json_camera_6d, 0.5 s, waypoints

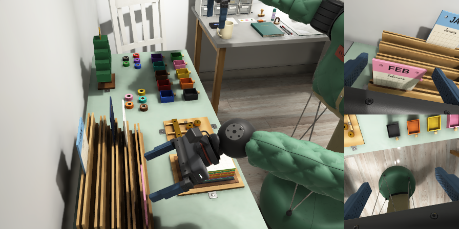R 156 -346 1033, -1 78 62, -24 -61 76, 110. L -45 138 656, -90 41 15, -16 -62 77, 110. Camera 684, 1 -78 -62
{"right": {"position": [0.156, -0.346, 1.033], "rotation": [-0.972, 0.142, -0.190, -0.237, -0.608, 0.758], "gripper": 0.110}, "left": {"position": [-0.045, 0.138, 0.656], "rotation": [-0.409, -0.667, -0.622, -0.161, -0.618, 0.769], "gripper": 0.110}}

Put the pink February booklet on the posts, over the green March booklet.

{"right": {"position": [0.156, -0.346, 1.033], "rotation": [-0.972, 0.141, -0.190, -0.237, -0.607, 0.759], "gripper": 0.110}, "left": {"position": [-0.062, 0.165, 0.673], "rotation": [-0.410, -0.671, -0.617, -0.161, -0.613, 0.774], "gripper": 0.110}}
